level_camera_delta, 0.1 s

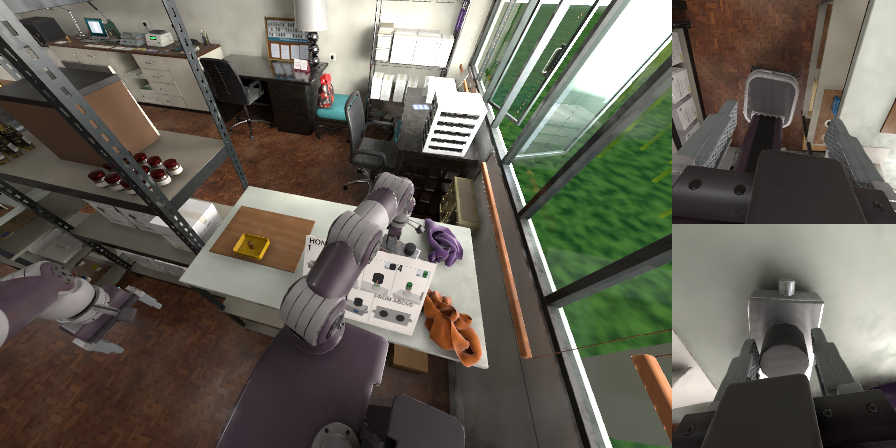R 240 803 546, 0 100 -1, 34 1 94, 55. L -473 561 140, 0 100 0, 36 0 93, 94. Base. Head -69 52. Camera 874, 0 79 62, 100 0 0

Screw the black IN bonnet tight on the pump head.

R500500500501503500466 L500500500500500500500 B500500500 E501500
